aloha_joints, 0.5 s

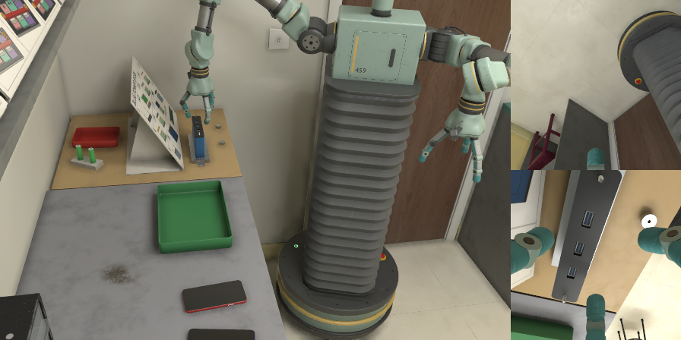R joints 170 47 120 119 143 -21 -120, 183 -575 135, 0 0 -100, -11 99 0, 74, tips 0 -45 147, 39 23 146, -39 22 147. L joints 98 36 -86 91 -126 122 -77, 535 198 257, 0 0 -100, 0 -100 0, 142, tips 0 82 147, 71 -41 147, -71 -41 147. Torso joints 483. Base. Camera 1709 -179 929, -83 -11 -54, -15 99 3
[1.704, 0.632, -1.498, 1.589, -2.195, 2.129, -1.336, 1.00, 0.000, 0.082, 0.147, 0.071, -0.041, 0.147, -0.071, -0.041, 0.147, 2.974, 0.829, 2.087, 2.080, 2.497, -0.372, -2.099, 0.52, 0.000, -0.045, 0.147, 0.039, 0.023, 0.146, -0.039, 0.022, 0.147, 0.483, 0.000, 0.000, 0.000]

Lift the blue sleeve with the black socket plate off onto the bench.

[1.705, 0.633, -1.498, 1.589, -2.195, 2.130, -1.337, 1.00, 0.000, 0.082, 0.147, 0.071, -0.041, 0.147, -0.071, -0.041, 0.147, 2.970, 0.860, 2.113, 2.009, 2.532, -0.430, -2.317, 0.52, 0.000, -0.045, 0.146, 0.039, 0.023, 0.146, -0.039, 0.022, 0.147, 0.482, 0.000, 0.000, 0.000]
